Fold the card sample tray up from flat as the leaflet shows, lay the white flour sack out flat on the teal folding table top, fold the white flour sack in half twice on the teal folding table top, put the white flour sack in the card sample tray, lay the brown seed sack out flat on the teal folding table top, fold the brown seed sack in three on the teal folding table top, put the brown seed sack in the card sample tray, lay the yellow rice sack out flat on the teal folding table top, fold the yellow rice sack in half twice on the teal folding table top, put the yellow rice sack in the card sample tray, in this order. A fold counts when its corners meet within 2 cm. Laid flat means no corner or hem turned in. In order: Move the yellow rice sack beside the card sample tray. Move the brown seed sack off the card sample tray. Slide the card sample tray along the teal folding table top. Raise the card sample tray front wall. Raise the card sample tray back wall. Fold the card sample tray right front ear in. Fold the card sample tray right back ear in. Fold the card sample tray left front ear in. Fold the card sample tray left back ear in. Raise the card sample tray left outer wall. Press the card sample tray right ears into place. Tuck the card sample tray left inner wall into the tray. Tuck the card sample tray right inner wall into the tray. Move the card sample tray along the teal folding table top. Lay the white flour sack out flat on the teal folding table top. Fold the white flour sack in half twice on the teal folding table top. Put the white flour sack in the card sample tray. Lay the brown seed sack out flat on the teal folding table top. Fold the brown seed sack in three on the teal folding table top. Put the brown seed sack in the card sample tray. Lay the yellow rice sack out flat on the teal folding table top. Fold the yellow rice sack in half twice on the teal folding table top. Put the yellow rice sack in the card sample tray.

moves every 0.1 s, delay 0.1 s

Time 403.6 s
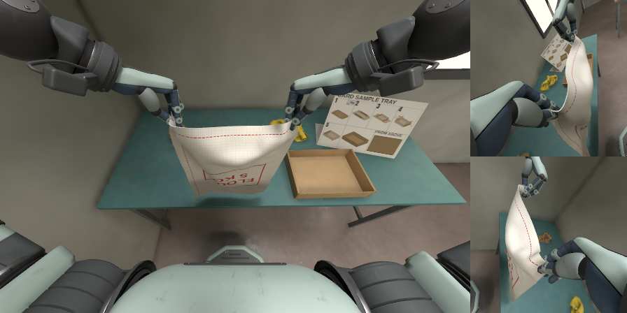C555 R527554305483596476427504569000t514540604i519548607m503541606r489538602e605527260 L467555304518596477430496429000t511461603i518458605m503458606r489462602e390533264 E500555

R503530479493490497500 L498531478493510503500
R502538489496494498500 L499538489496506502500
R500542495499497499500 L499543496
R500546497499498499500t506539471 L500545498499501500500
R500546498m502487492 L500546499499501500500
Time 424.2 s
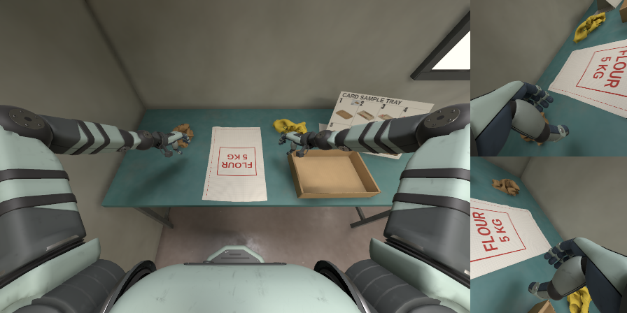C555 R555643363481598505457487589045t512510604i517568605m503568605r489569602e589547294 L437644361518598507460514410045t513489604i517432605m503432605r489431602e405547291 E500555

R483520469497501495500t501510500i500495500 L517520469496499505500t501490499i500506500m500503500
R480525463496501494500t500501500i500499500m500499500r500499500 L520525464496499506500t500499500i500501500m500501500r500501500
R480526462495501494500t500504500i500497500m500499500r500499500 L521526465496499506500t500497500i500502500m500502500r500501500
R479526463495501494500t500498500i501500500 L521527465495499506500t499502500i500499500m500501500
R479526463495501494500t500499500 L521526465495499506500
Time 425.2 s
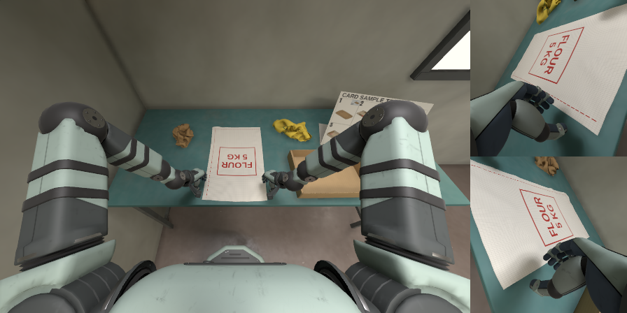C555 R534670326501600490461510592038t513514604i517565605m503565605r490565602e571553304 L458670326499600490463491408038t512486604i517435605m503435605r489435602e422553302 E500555

R489524479498500497500 L512524480498499503500
R494523489 L507523489
R498521494 L502521494
R500513489505500502500 L499514487505500498500
R501505482510500504500 L498505477510500496500
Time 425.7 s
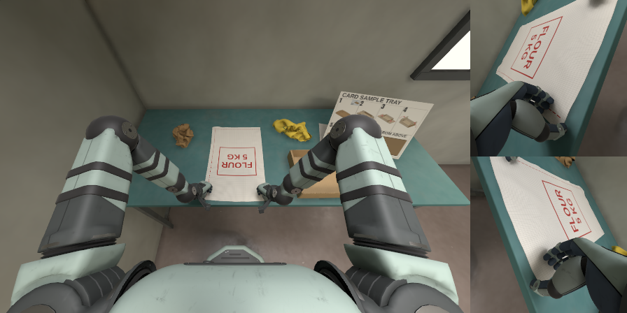C555 R530682318505599489461512591038t513514604i517565605m503565605r490565602e562564308 L462683319496599489464488407038t512486604i517436605m503436605r489435602e430565306 E500555

R502503483512501505500 L497505478512500496500e485527498
R501504491514501505500e513530497 L498505488513500496500i500501500e485534496
R501504496515501504500e509537496 L498505494514500496500e488538495
R502504498514501504500m500500501e501541495 L497505497514499496500e494542494
R502504498513500504500e495546493 L497505497513499496500i501501500e499546490
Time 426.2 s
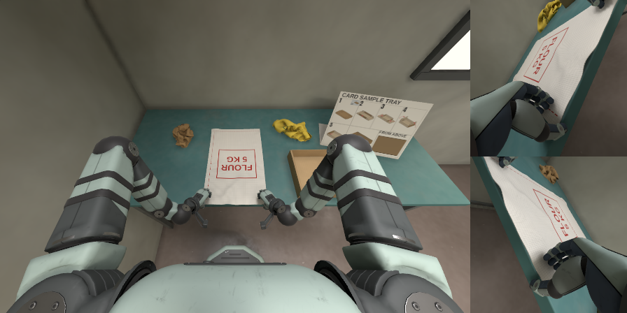C555 R530684314496599513462486592038t513514604i517565605m503565605r490565602e568579308 L463684313503599514464514408038t512486604i517435605m503436605r489435602e424579305 E500555

R502504498513500504500e500551487 L497505497513500496500e497548486
R497506494512500505500e529555473 L499506495512500496500m500500501e481548477
R498504496512500505500e556551457 L499505496511499496500i500501500e463544465
R503503499513501504500e552542453 L498504497512499497500e459539459
R504503500513501503500e535534457 L498504498512500497500e467534458
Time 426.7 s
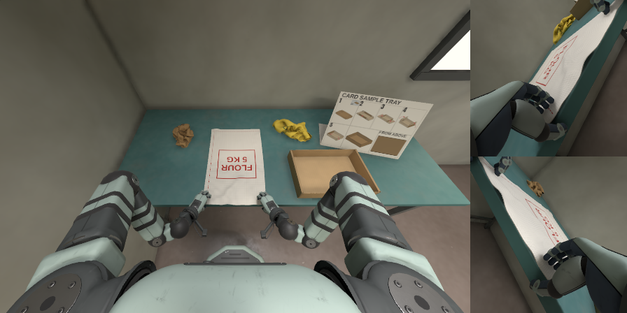C555 R530686313489593536465463586039t513514604i517565605m503566605r490565602e578605297 L463686312510593536467537413040t513486604i518435605m503434605r489435602e416604295 E500555

R503502500509500502500e519522470 L497503499509500498500i500502500e479522469
R502501501505500501500m500498500 L497502500
Lm500503500
Rm500498500 Li499503500
Rm500498500
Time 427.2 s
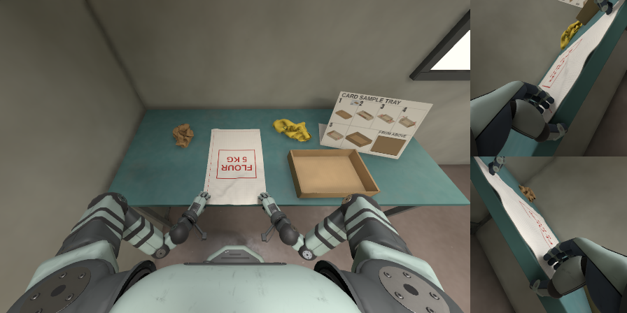C555 R531686313487588546466453581038t513514604i517565605m503565606r490565602e588615284 L462687313512588545468547418039t513487604i518435605m503435606r489435602e407614282 E500555

L498501499500500500500
Lt500499500m500502500
R499500498502500501500t500503500i500497500m500495499r500496500e505506490 L499502499503500500500t500500501i500505500m500505500r500503500e496507490
R498500497507501502500t500504500i500496500m500494499r500495500e509518474 L500502497507499499500t500501500i500506500m500506500r500505500e491518474
R499500495511502502500t500504500i500496500m500494500r500495500e509525464 L500502495510498498500i500506500r500505500
R500500495512502502500t500504500i500496500m500495500r500495500e505524462 L499502495512498498500t500499500i500507500m500506500r500505500
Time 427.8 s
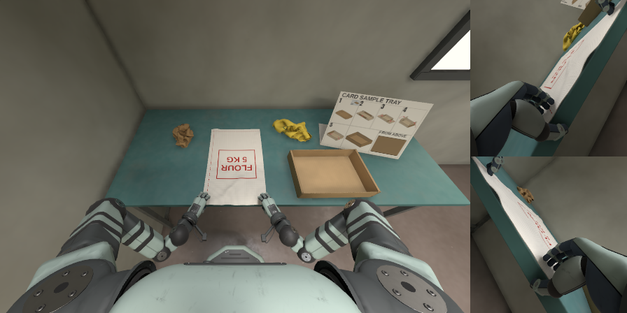C555 R530686313486586549467449579033t513516604i517563605m503562605r490562602e590619278 L462687312513586550469551420039t513488605i517437606m503436606r489438602e405618276 E500555

R499500496512502502500t500503500i500496500m500495500r500496500e501521465 L499502495512498498500m500507499r500505500
R499501497512502503500t500504500i500496500r500497500e497520467 L499502496512498498500t501488498i500508498m500504498r500506500
R499501497512502503500i500497500 L500502496512498499500t500498500i500504499m500503499r500501500
R499501496512502502500t500504500m500498500r500496500 L500502495512498499500t500497500m500503500
R500500496509502502500t501513496i500493498m500495498r500494500 L499501496509499499500t500494499i500506499m500502500r500502500
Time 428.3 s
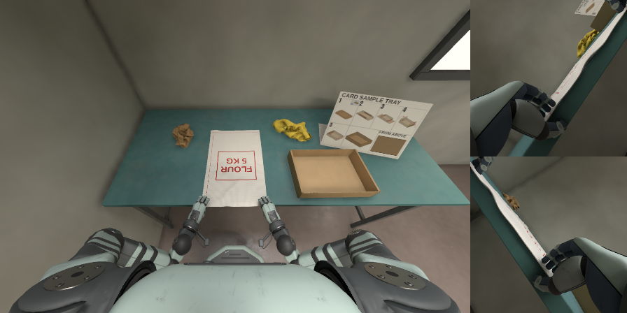C555 R530687311484572567472431567022t513521604i517557605m503556605r490556602e590630261 L463687311514572568474569432028t513482604i517442605m503443605r489445602e405630259 E500555

R500500497504501501500t500501500i500499500m500501500r500501500 Lt500492499i500507499r500505500
Rr500503500 L500500500502500500500t500492499i500508499m500503499r500506500
Rt499494502i500503501m500503501 Lt500499501i500502500m500501500r500498500
Rt499497501 L500500501500500500500t500495500i500505499m500502500r501500500
Lt500494499m500503500r500502500
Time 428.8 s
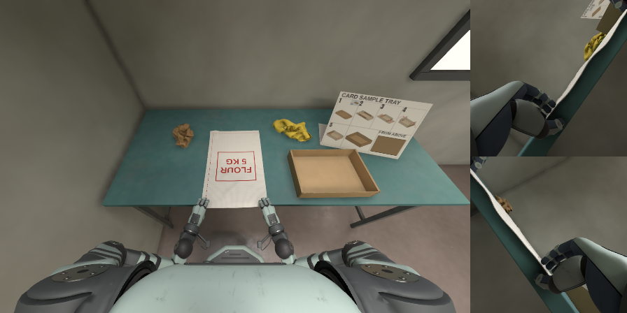C555 R530687311485566573474426562019t513524604i517555605m503556605r490556602e588634255 L463687310514566574476574438022t513478604i517444606m503444605r489448602e407633253 E500555

R500500500 Lt500499500i500501499m501500500r500497500
R500501501e500501497 Lm500499500
R500501502t500501500 Lt499499500m500500499
Lt499498500
Ri500499500 L500500501i501502500m500501500
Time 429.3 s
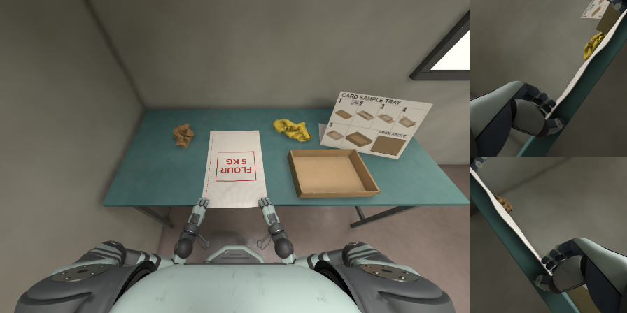C555 R530687311484566573474426562021t512522605i517556605m503556605r490556602e588634255 L463687310514566573476574437022t513478605i517443605m503444605r490444602e407633253 E500555

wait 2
Li500503500
Rt500502499i501499500r500499500 Lt499498500
R500499500t500501500i500496500m500496500r500496500 L500500501t500499500i499505500m500504500r500504500
R500498499501500500500i500495500m500495500r500495500e500501495 L500499500501500500500i500507500m500505500r500505500e499501494
R499498498i500494500m500495500r500495500e500502493 L501498499m500505500r500505500e499501492
R499497498501500501500i500493500m500495500r500495500e500502494 L501498499501500500500i500509499m500506499r500505500e499501494
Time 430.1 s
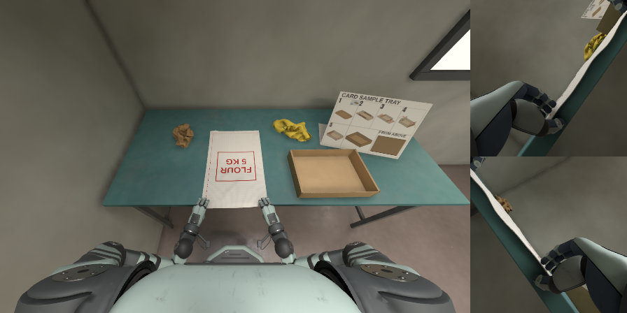C555 R530687311485566574474425561019t513522605i518554606m503553605r489553602e588634254 L463687310514566574476575438021t513478605i518445606m503445606r490447602e407633251 E500555

R499497498501500501500i500493500m500495500r500495500e501502494 L500498499502500500500i500503499m500506500r500505500e499501494
R499497497i500492499m500495500r500494500e500502494 L500497498m500506500r500505500e499501494
R499497497502500500500i500491499m500495500r500494500e500501494 L500497498501500500500m500506500r500505500e499500495
R500498497i500492499m500495500r500494500e500501494 L500497498501500499500m500508499r500505500e499500494
R500498498i500493498m500494500r500494500e501501494 L500497497m500508499r500506500e498500494
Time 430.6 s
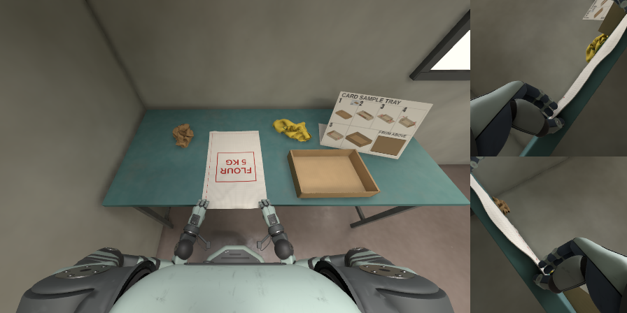C555 R530685310484564575475424560010t513523605i518546606m503546606r489545603e589634250 L463686309514564575476576439015t513477605i518449606m503452607r489454602e406634248 E500555

R500497498i499493498m500494500r500495500e502500494 L500497498501500500500m500508499r500506500e498500495
R500498498t501512497i499493497m500497498e502500495 L500497498t500497499i500502499m500503498r500502500e498500495
R500498498t503529489i498485493m501493496e501500495 L500498498t502479493i499512496m501507495e498500495
R500498498t506541477i497478486m501490492e501500496 L500498498t504465483i498520491m501510493e498500496
Rt506542474i496475484m501488492 Lt506462476i498522488m501512492
